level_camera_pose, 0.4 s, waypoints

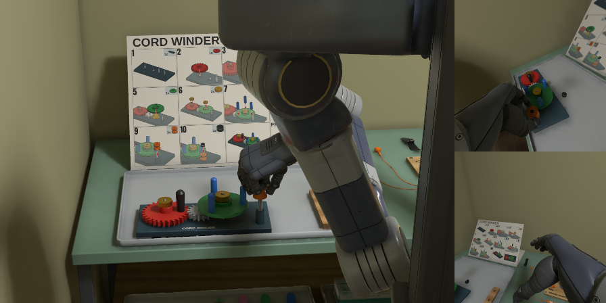R 362 410 1308, -65 72 26, -1 -35 94, 96, tips 15 -12 123, 21 106 124, 4 106 125, -13 107 122, -28 104 102. L 53 610 1236, -2 94 33, 100 0 4, 10, tips 15 -29 124, 16 -63 125, 6 -45 62, -10 -43 56, -22 -42 51. Base. Camera 1499, 0 40 92, 100 1 0
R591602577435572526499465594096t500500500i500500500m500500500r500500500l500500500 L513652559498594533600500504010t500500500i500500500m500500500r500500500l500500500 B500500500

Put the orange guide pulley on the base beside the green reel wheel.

L513655559498594533600500504000t501489497i502510497
